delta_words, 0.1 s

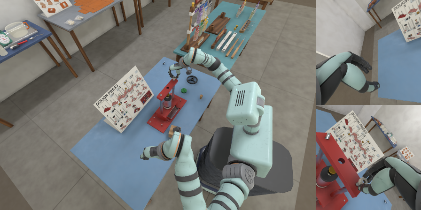R 69 692 672, -1 100 0, -94 -1 35, 14, tips 13 22 105, 17 50 106, 3 48 105. L -51 636 164, 0 100 0, 100 0 -1, 33, tips 12 -17 104, 17 -62 105, 4 -62 105. Base. Camera 1019, -4 83 55, 100 5 0

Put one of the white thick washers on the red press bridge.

R down 4 tipaway 0 close 14t501510498i500493498m500498499 L right 0 open 1t500500500i500500500m500499500 B500500500
